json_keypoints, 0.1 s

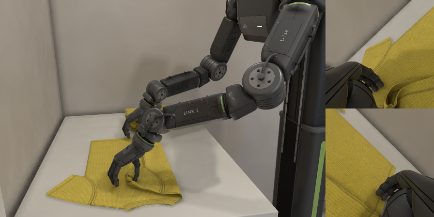R 529 -162 23, 0 0 -100, 100 1 0, 40, tips 12 13 105, 18 66 105, 3 66 105, -10 66 102, -23 68 92. L 581 191 24, 0 -1 -100, -100 0 0, 40, tips 12 -13 105, 18 -66 105, 3 -66 105, -10 -66 102, -23 -68 92. Base. Camera 590 984 464, -15 -95 -28, -99 16 -2
{"right": {"points": [529.6, -161.9, 143.4, 499.4, -162.2, 23.5, 559.4, -161.8, 23.4], "thumb": [12.4, 13.1, 104.6], "index": [17.5, 65.9, 105.4], "middle": [3.2, 65.6, 105.3], "ring": [-10.4, 65.9, 102.0], "little": [-23.0, 68.1, 91.9]}, "left": {"points": [581.0, 192.5, 144.4, 551.3, 191.2, 24.3, 611.2, 191.5, 24.4], "thumb": [12.5, -13.2, 104.6], "index": [17.5, -65.8, 105.3], "middle": [3.1, -65.8, 105.1], "ring": [-10.5, -66.1, 102.3], "little": [-23.2, -67.9, 91.9]}, "base": [0.0, 0.0, 0.000]}

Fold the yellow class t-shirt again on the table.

{"right": {"points": [540.7, -161.5, 143.9, 511.0, -161.9, 23.8, 570.9, -161.4, 24.0], "thumb": [12.6, 13.1, 104.5], "index": [17.5, 66.0, 105.4], "ring": [-10.4, 66.1, 102.1], "little": [-23.5, 67.6, 91.8]}, "left": {"points": [597.7, 193.6, 145.0, 568.3, 192.4, 24.9, 628.2, 192.7, 25.1], "thumb": [12.6, -13.0, 104.6], "ring": [-10.5, -66.3, 102.3], "little": [-23.2, -68.0, 91.8]}}
